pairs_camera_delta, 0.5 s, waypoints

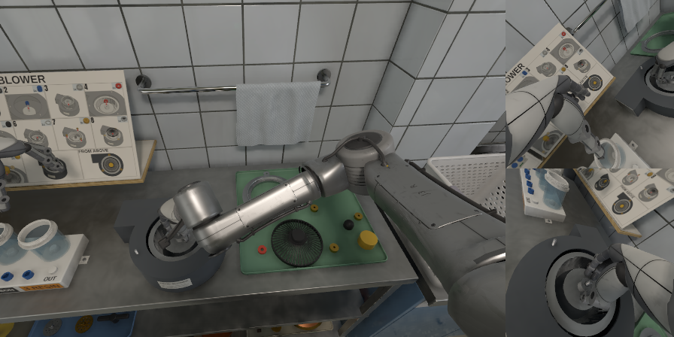R -201 177 652, 0 73 68, -75 -45 48, 33, tips 15 27 134, 26 76 135, 6 75 135, -11 46 62. L -479 36 520, 0 72 69, -26 67 -70, 104, tips 9 10 133, 25 -112 135, 6 -113 135, -11 -113 131. Base. Camera 662, 0 -73 -69

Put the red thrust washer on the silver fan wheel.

R: position x=+0 y=-38 z=-36 grip=+6 thumb thumb_x=+0 thumb_y=-3 thumb_z=+0 index index_x=+0 index_y=+1 index_z=+0 middle middle_x=+0 middle_y=+3 middle_z=+0 ring ring_x=+0 ring_y=-3 ring_z=+9 | L: position x=+0 y=+0 z=+0 | base forward=+0 left=+0 turn_left=+0.0
